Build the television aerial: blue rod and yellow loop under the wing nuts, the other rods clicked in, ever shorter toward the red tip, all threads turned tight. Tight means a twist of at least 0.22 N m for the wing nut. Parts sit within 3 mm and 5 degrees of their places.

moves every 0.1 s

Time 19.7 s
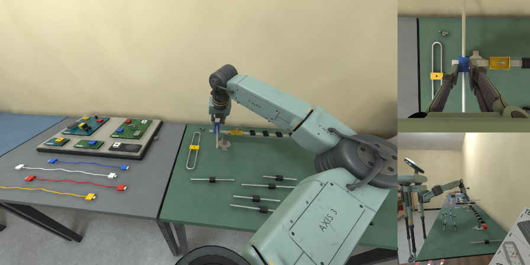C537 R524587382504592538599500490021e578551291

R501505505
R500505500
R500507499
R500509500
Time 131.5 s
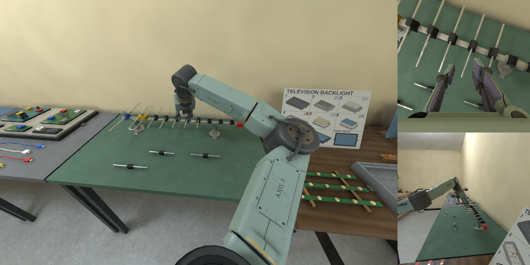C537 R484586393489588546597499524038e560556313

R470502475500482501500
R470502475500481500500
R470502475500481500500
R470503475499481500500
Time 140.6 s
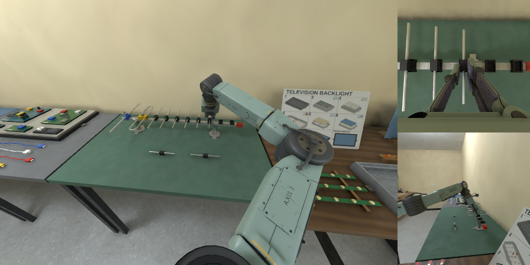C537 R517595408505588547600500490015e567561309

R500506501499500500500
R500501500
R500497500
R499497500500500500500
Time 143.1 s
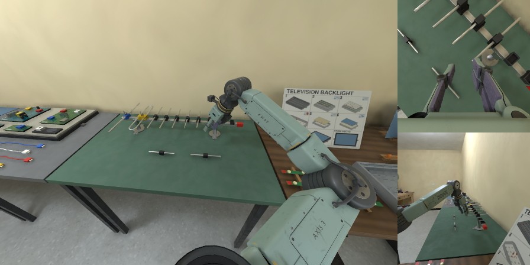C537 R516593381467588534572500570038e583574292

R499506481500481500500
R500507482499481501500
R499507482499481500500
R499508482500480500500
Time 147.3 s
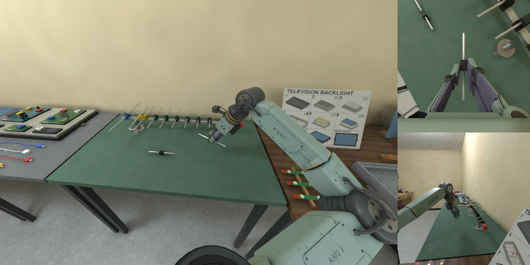C537 R520595366464588530564500577015e589580280

R510488519501519500500
R510489519500519500500
R509490519500519500500
R509491520501519500500
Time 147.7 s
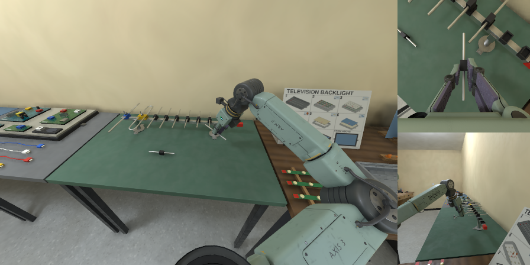C537 R524591373472588538581500559015e588573282

R509492521501519500500
R510493521500520500500
R509494521500520500500
R509495522500519500500
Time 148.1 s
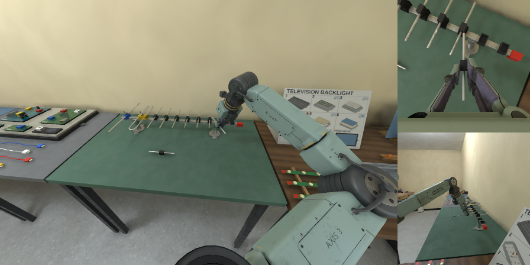C537 R528588382484588545595500532015e585567286

R508496522500519499500
R508497522501519499500
R507499522501519500500
R506502522501517500500
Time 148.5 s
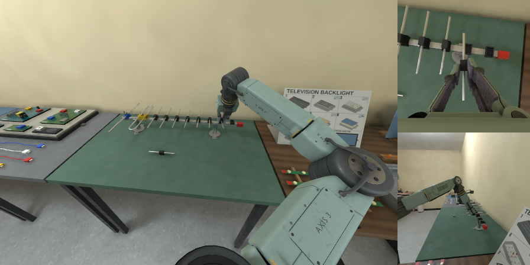C537 R531587393499588547600500501015e580560292

R505506521500513500500
R503506516500508500500
R501503507
R500501501
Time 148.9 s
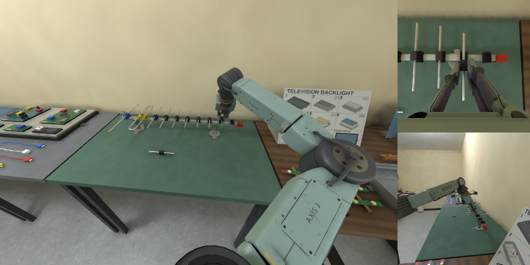C537 R532589399504588547600500491015e577559297

hold
hold
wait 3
R501502507
R501505514500501500500
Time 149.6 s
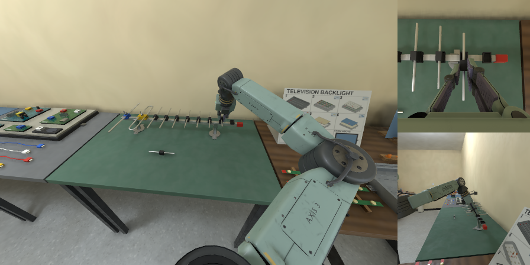C537 R533589399504588547600500491015e576560297

R501508516
R501508514
R501507508
R501505502
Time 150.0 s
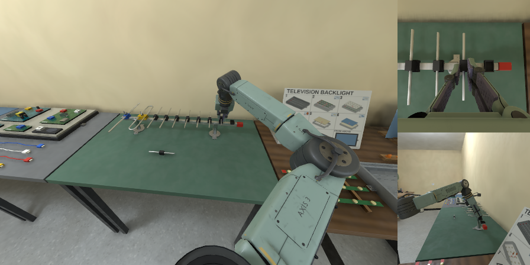C537 R533593405505588547600500490015e574561301

R500505500
R500505500
R500507500
R500510501
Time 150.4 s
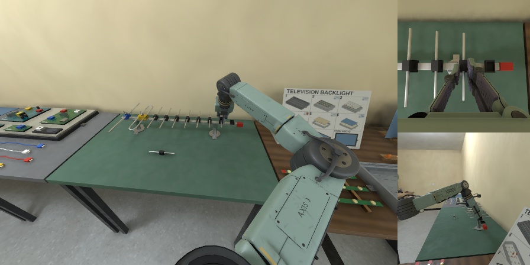C537 R533594406505588548600500490015e575562301

R500514502498501500500
R500515503
R500517503498500500500
hold
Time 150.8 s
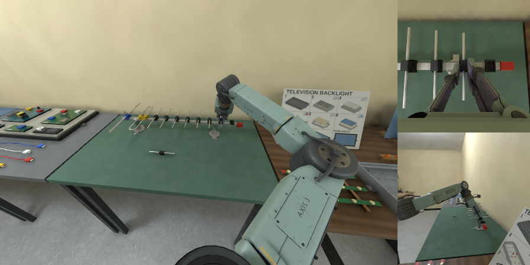C537 R533595406505588548599500490015e575563302

R501517504
R500516504
R500511503
R500506501499500500500
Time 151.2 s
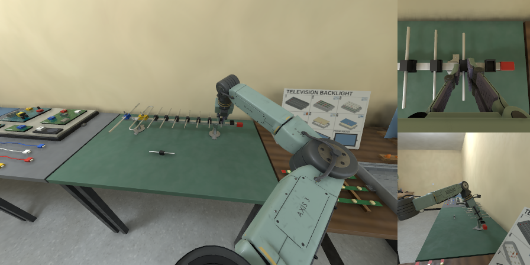C537 R533595406505588547599500490015e574562301

R500501500
R500497500
R499497500500500500500
hold
hold
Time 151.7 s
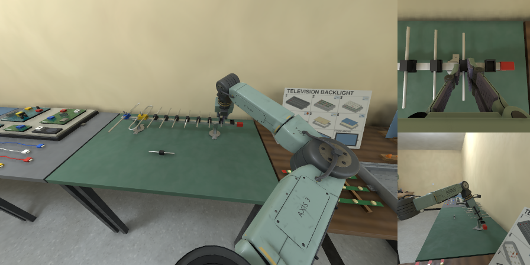C537 R533595405505588547599500490015e574562301

R500497499500500500510
hold
hold
R500500500
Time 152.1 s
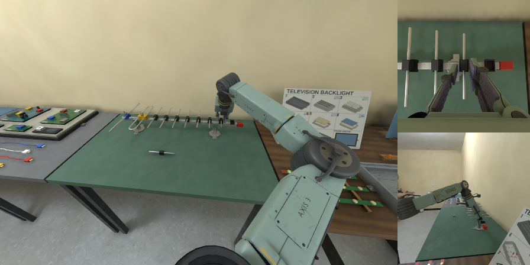C537 R533594405505588547599500490025e574561301

R497495499500499500513
R492484496500498500500
R484480492500494500500e499496500
R476486488500487500500
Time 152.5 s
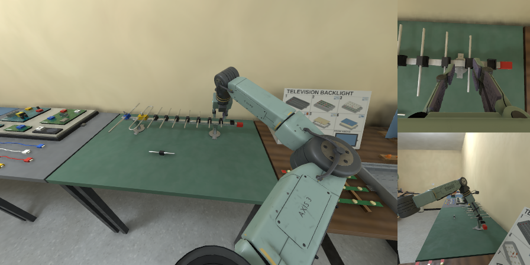C537 R528588403502588548600500497039e574560301

R472495486500483500500
R470497485500482500500
R469498485500482500500
R470501485499482501500
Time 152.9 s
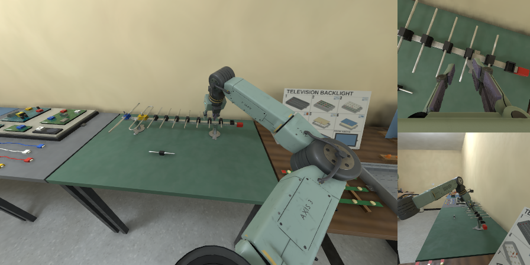C537 R517587397491588547598499520038e575562300

R471502485499482501500
R471502485500482500500
R470502484500481500500
R470502485500482500500
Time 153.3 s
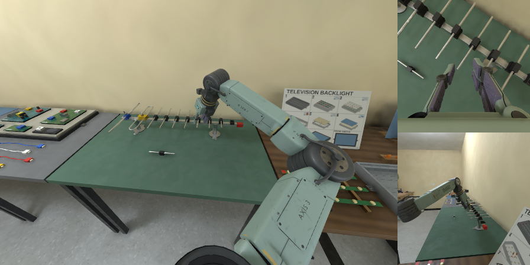C537 R502588389477588542587499549038e574565301

R470503485500482500500
R471504485499482500500
R471505485499482501500
R470506485500482501500
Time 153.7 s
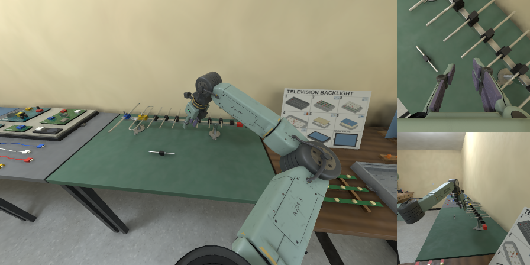C537 R491589383468588535573500569038e572568305

R471506485500482500500
R472506485500482500500
R472507485500482500500
R472508485499482500500
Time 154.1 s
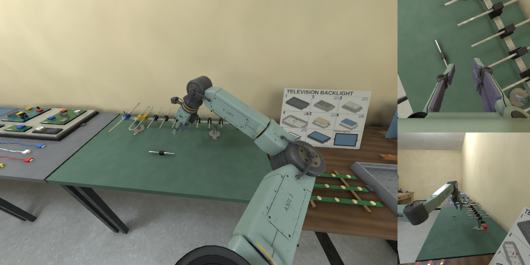C537 R476593376459588523548499588038e569571309

R472509486499482500500
R473511486500483500500
R474513486500483500500
R474516485500482501500
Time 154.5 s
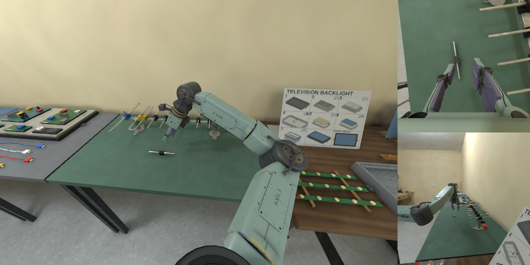C537 R465598370454588511523500597038e563575314

R478520488500485501500
R485525492500490500500
R492521496500495500500
R497510499
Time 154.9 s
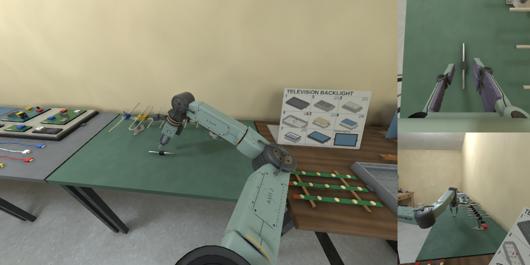C537 R459607366453588505510500599038e560581317

R500502500
hold
hold
hold
R499513500500500500489e498510501
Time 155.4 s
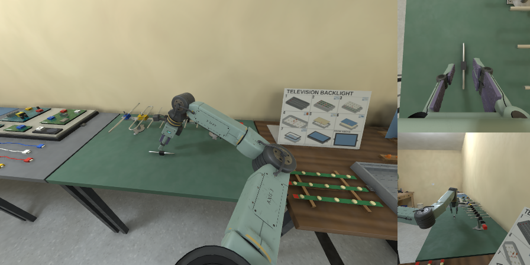C537 R459607367453588505510500599038e560582317

R498526500
R498528501
R499522501
R500512500
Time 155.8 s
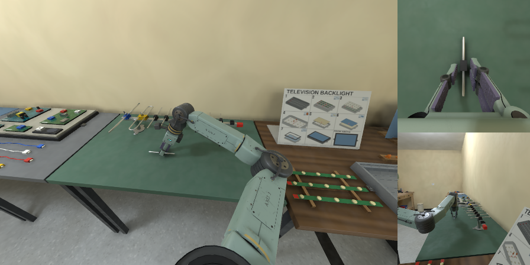C537 R458618367453588505510500599028e560588316

R500504500
hold
hold
R500500500500500500473
hold
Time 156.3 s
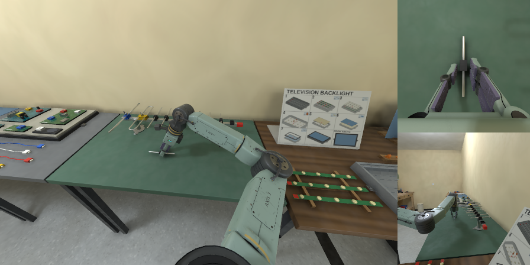C537 R458618367453588505510500599026e560589316

hold
hold
hold
hold
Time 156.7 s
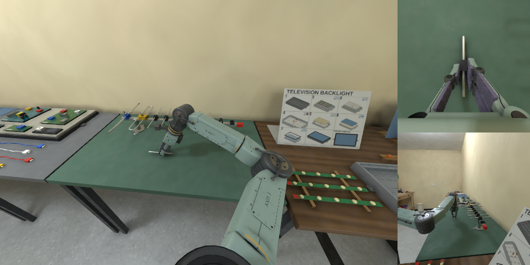C537 R458618367453588505510500599016e560589316

hold
hold
R501492500500501500500
R502478500500502500500
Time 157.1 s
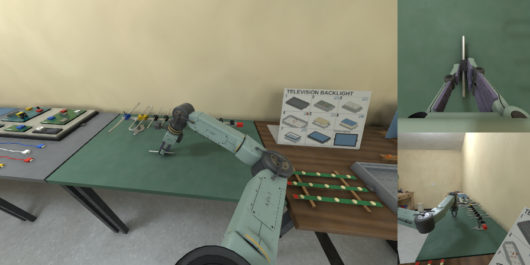C537 R458616367453588506511500599015e560588316

R506467502500506500500
R513463505500511500500
R521464508500516500500
R526469509500518500500
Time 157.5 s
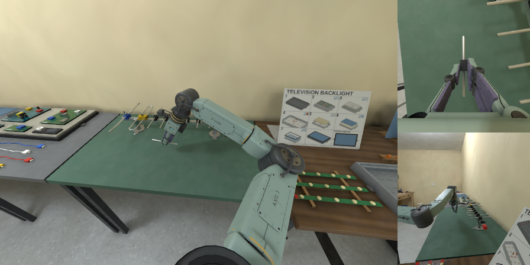C537 R465601369455588515530500595015e563579314

R529475510500518500500
R532479511500518500500
R535481512499518500500
R536483512500518500500
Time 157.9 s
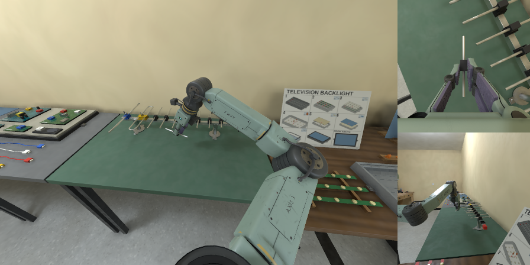C537 R480591374460588526554500584015e570572308

R536486512500518500500
R537488513500518499500
R537490513500518499500e510494487
R537491513500518500500e509496488
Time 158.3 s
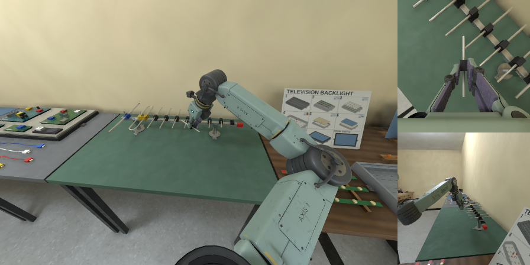C537 R496586380469588536575500566015e575567301

R537492513500518500500e509493487
R538493513500518499500e508490487
R539495513500518499500
R540496513500518500500
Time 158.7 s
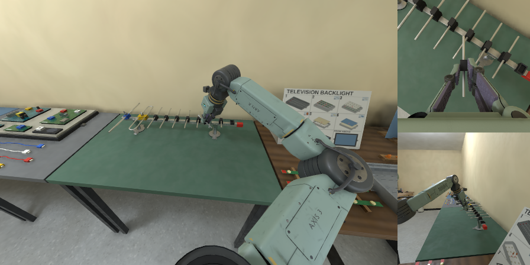C537 R513583385480588542590500543015e579564296

R538497512500518500500
R539498512500518500500
R538499513501518499500
R540500513501518499500
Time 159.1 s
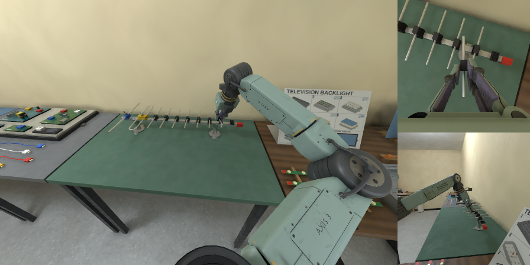C537 R530583391492588547599500517015e581561292

R539502513500518500500
R540506513500518500500
R535511511500515499500
R526516508500510500500
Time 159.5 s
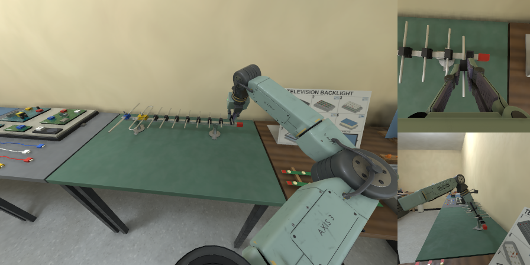C537 R545586396503588547600500494015e581560291

R516515505500505500500
R507509502
hold
hold
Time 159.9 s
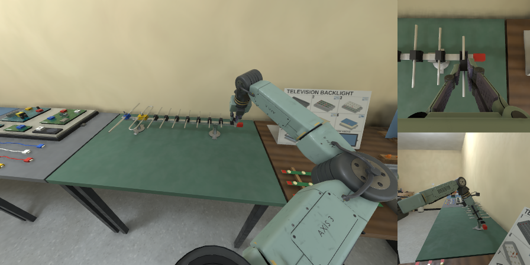C537 R548589397504588547600500491015e582562290

hold
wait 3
R501502508
R501505514501501500500
R501508516
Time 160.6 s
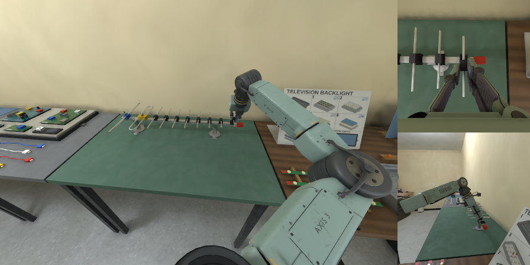C537 R549590400504588547600500490015e581563292

R501508514
R501507508500501500500
R501505503
R500505500
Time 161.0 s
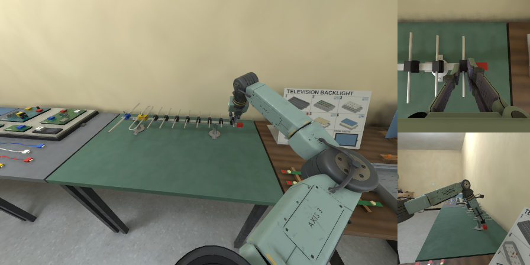C537 R549593404505588547599500489015e579564295

R500506499
R500507500
R500510501
R500514502498500500500
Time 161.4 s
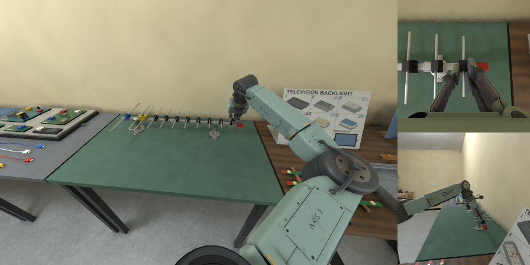C537 R549595404505588548599500489015e580565295

R500515504
R500515503
R500516504
hold
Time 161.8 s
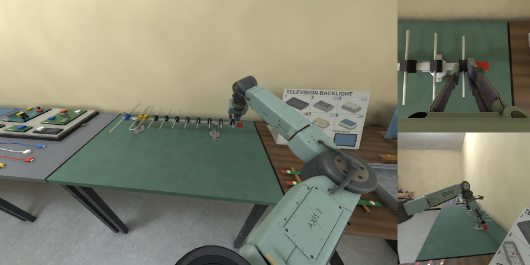C537 R549596405505588548599500489015e580565296

R500515503
R500511502
R500505501499500500500
R499501500
